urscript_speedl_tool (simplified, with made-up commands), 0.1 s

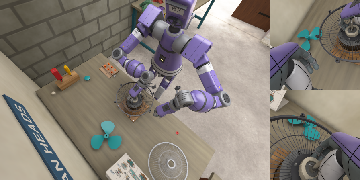R 66 883 442, 0 100 0, -79 0 -61, 46, tips 15 16 124, 24 78 125, 6 76 125, -10 42 56. L 233 754 284, 25 97 6, 95 -26 20, 46, tips 15 -16 124, 24 -77 126, 6 -77 126, -10 -40 66. Base. Camera 1040, 7 86 50, 100 -8 0

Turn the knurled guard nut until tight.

right: speedl(in_tool([0.000, 0.000, 0.000, 0.00, 0.00, 0.00]), a=5)
right: rq_move(169)
right: set_thumb([-0.010, -0.100, 0.015])
right: set_index([0.005, 0.061, 0.005])
right: set_middle([0.000, 0.056, 0.011])
right: set_ring([0.000, 0.000, 0.000])
left: speedl(in_tool([0.000, 0.000, 0.000, 0.00, 0.00, 0.00]), a=5)
left: rq_move(133)
left: set_thumb([0.000, 0.000, 0.000])
left: set_index([0.000, 0.000, 0.000])
left: set_middle([0.000, 0.000, 0.000])
left: set_ring([0.000, 0.000, 0.000])
set_base([0.000, 0.000, 0.00])
